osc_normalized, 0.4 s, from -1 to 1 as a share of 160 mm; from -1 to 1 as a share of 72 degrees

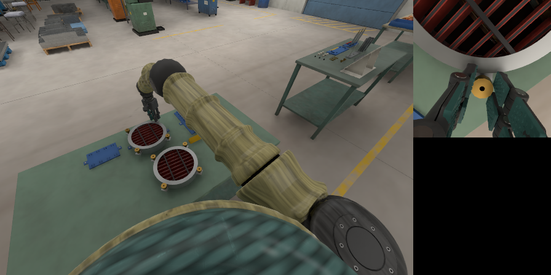R 990 -34 74, 0 0 -100, 74 67 0, 25. Base. Camera 121 -32 777, 60 -27 -76, -41 -91 0

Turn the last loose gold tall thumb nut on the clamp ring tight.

[0.001, 0.001, -0.002, -0.005, -0.005, -0.658, 0.62, 0.000, 0.000, 0.000]
